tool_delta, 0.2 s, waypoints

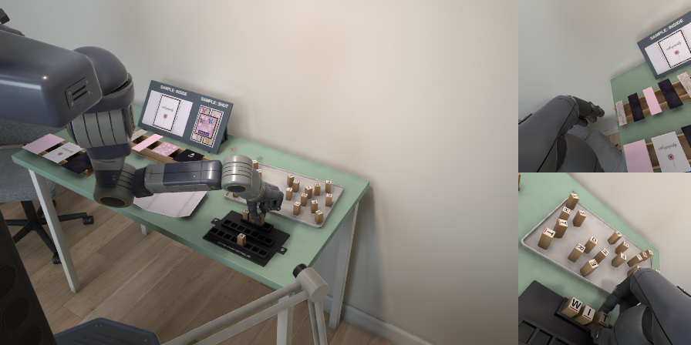R 5 762 896, 0 100 0, 56 0 83, 4, tips 15 34 124, 16 59 125, 7 45 63, -10 42 56, -22 41 51. L -679 480 1219, 0 100 0, -30 0 -95, 96, tips 15 12 123, 21 -106 124, 4 -106 125, -13 -107 122, -28 -104 102. Base. Camera 801, 0 57 82, 100 0 0

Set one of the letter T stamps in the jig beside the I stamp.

R499500505500500500496t501512496i502490496m500500500r499500500l500500500 L500500500500500500500 B500500500
